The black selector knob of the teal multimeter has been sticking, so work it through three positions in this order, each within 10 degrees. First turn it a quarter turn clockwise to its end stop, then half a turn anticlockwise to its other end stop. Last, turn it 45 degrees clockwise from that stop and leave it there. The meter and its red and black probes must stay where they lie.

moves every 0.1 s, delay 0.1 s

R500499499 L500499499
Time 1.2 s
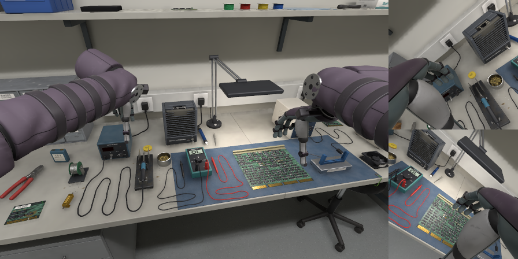C534 R567591360500600500483500599114t515476637i521609641m504609641r487610636l472611618e565539243 L444590385500600500517500401114t515524637i521391641m504391640r487390636l472389618e427542268

Rm500498500
Ri498500500m500476498r500488501l500497502
Ri496500500m501443479r501451491l498472508
Ri495500500m502435453r502430464l501433494
Ri496500500m502458447r503443438l505426459
Rm502484465r502474453l506458441
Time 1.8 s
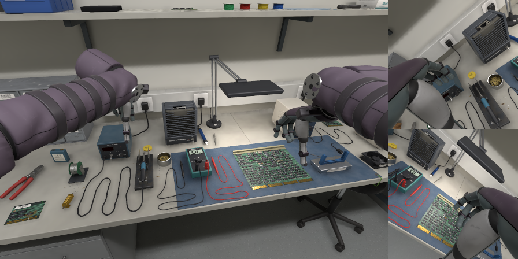C534 R567591360500600500483500599086t515475637i516609641m505542605r489545611l472556620e565539243 L444590385500600500517500401114t515524637i521391641m504391640r487390636l472389618e427542268

Rl504490458
Rm500499495r501499492l502501484
Rt500501500i500499500m500500498r500501494l501501493
R495499501t500511502i500488500r500501495
R489500506t500514502i500488500
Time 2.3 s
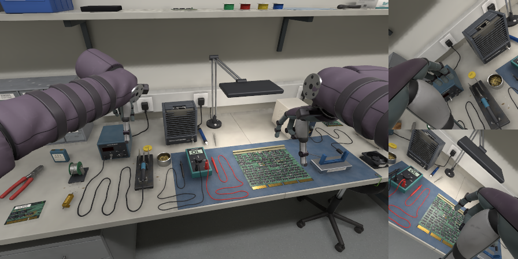C534 R567591360500600500483500599081t515476637i515608641m507535580r491532571l478531564e565539243 L444590385500600500517500401114t515524637i521391641m504391640r487390636l472389618e427542268

R479501513500499500500t500515502i500488500
R471503520500498500500i500488500
R461507526i500488500
R453511531501498500500i500488500
R448516534501497500500t500504498i500488500
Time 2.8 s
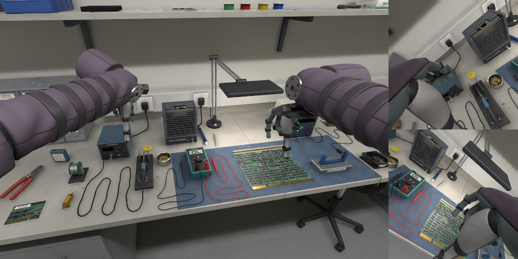C534 R556593368500600499482501598052t515494641i515586641m507535580r491532570l478532562e565539252 L444590385500600500517500401114t515524637i521391641m504391640r487390636l472389618e427542268

R446520535501497500500t500509499i500495500
R446523535501497500500t500511500i500495500
R447525534501497500500t500511500i500497500
R448528533501497500500t500502500i500494499m500500499
R449530533501497501500t500512499i501482496m500500496r500500497l500501498
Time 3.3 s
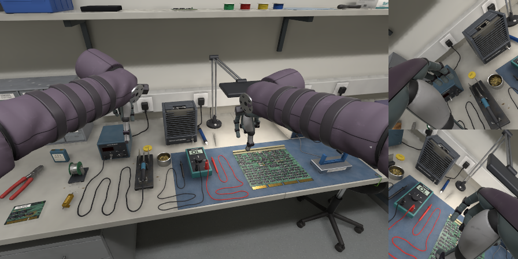C534 R534602383501600500477501597034t515507640i515575641m507535580r491532570l478532562e567541271 L444590385500600500517500401114t515524637i521391641m504391640r487390636l472389618e427542268

R450532533501497501500t499500500i500501500m499500500r501500500l500500501
R451533534501497501500t500501500i500506501m500500501r500500501l500500501
R455534532501497500500m500500502
R461532529
R468529525501498500500
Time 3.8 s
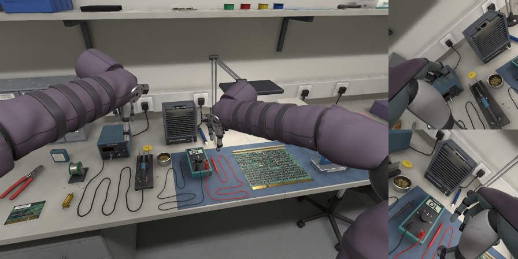C534 R516615396500600500474500596030t515509640i515574640m506535579r491532570l478532563e564546288 L444590385500600500517500401114t515524637i521391641m504391640r487390636l472389618e427542268

R475525521
R480520517
R486515513500499500500
R491510508
hold
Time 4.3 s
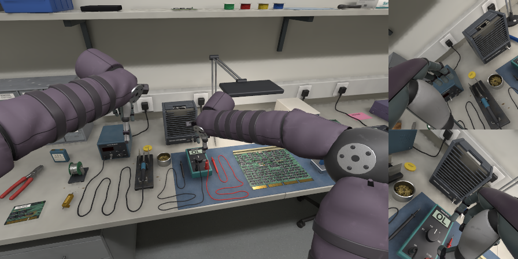C534 R505625406500600500472500596030t515509640i515574640m506535580r491532570l478532563e560552301 L445590385500600500517500401114t515524637i521391641m504391640r487390636l472389618e427542267

R499501501
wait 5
R500498498
hold
hold
hold
R499509499t500504500i500496500
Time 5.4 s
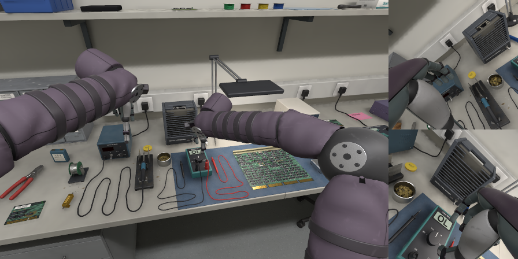C534 R504627407500600500471500596030t515509640i515574640m506535580r491532570l478532563e559553303 L445590385500600500517500401114t515524637i521391641m504391640r487390636l472389618e427542267

R498519498t500505500i500497500r500500499l500500499
R497530498t500503500i500497500r501500500l500499500
R498533499t500503500i500498500r500500499l500500499
R499530499t499500500i500499500r500500501l500500501
R500523499t500501500i500496500m500500499r499500500l500501500
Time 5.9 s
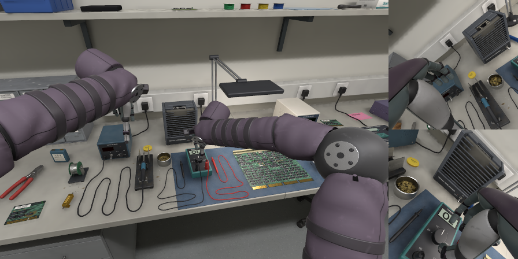C534 R503636407500600500471500596023t515514640i515570640m506535580r491532569l478532562e558554305 L445590385500600500517500401114t515524637i521391641m504391640r487390636l472389618e427542267

R500514499501500501500t500503500m500500501r500500501l500500501
R500508499t500502500i499496500m500500501
R500504499t500506499i500496499m500500499r500500499l500500499
Rt500504500i500497500m500500499r500499500l500500499
Rt500504500i500496501r500499500
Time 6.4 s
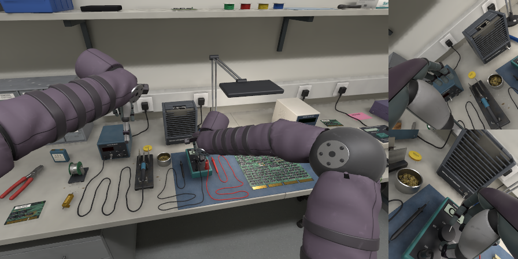C534 R503642407500600500471499596016t515519639i515565640m506535579r491532570l478532562e558555306 L445590385500600500517500401114t515524637i521391641m504391640r487390636l472389618e427542267

Rt500498500i500497501m500500501r500500501l500500501
Rt500498500i500495500
Rt500505499i500496498r500501499l501500500
R500500499500504500500t501511499i501491497m500500497r500500496l500500497
R500500499500512500500t501514497i502488495m500500496r500500496e494499501
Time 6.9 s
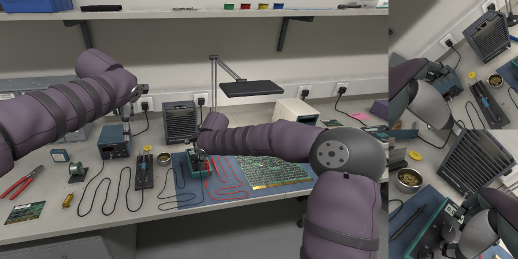C534 R503642407499600500471499596014t515519639i515562640m506535580r491532570l478532562e557555306 L445590385500600500517500401114t515524637i521391641m504391640r487390636l472389618e427542267

R500500499500523500500t501513498m500500496r500500496l500500497
R500500499500534500500t501513498i501487496m500500496r500501496l500501497
R500500499500544500500t502513498m500500496l500501497
R500500499500551500500m500500496r500501497l500501497
R501500499500555499500m500500496r500501497l500501497
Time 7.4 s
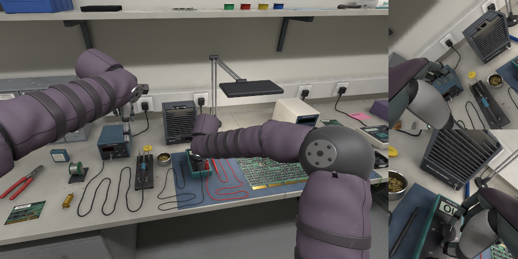C534 R503642407499600500513500599012t514521639i515561640m506535572r491533563l478533557e549554307 L445590385500600500517500401114t515524637i521391641m504391640r487390636l472389618e427542267

R501500499500556499500
R500500498500557499500m500501496r500501497l500501497e459520523
R500500498500557499500
R500500498500552499500
R500500498500544500500m500502498r500502498l499501499
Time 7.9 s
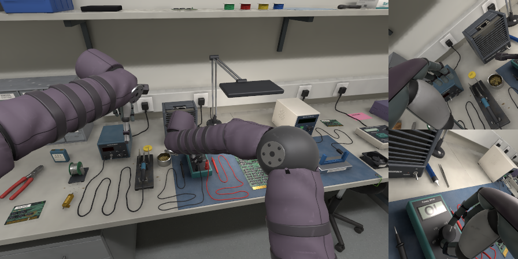C534 R503642407499600501577500564013t514521640i515561640m507536567r491535559l478534553e536559314 L445590385500600500517500401114t515524637i521391641m504391640r487390636l472389618e428542267

R500500498499534500500
R500500498499524500500
R500500498499514500500
hold
hold
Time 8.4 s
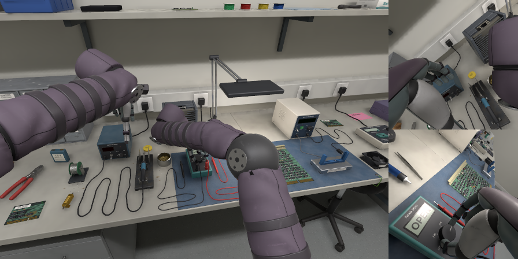C534 R504642407500600501598500521014t514521640i515561640m506538565r491537557l477535552e525567320 L445590385500600500517500401114t515524637i521391641m504391640r487390636l472389618e428542267

R500500498500501500500
hold
hold
R500500499500489500500
R500500499500476500500
